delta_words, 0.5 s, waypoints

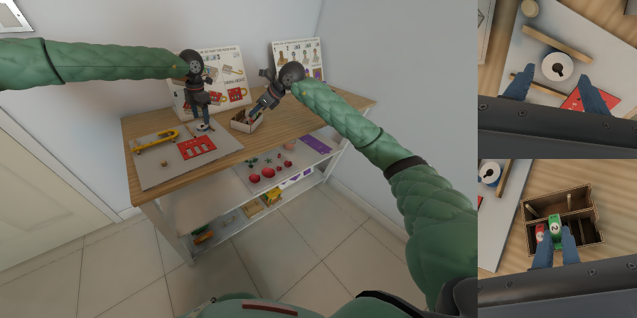R 65 333 651, -55 78 30, 49 0 87, 13. L -165 351 626, 0 100 0, 72 0 -69, 66. Base. Camera 412, 0 69 72, 100 0 0

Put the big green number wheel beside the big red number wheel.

R right 1 down 11 near 1 close 13 L down 14 near 1 B500500500
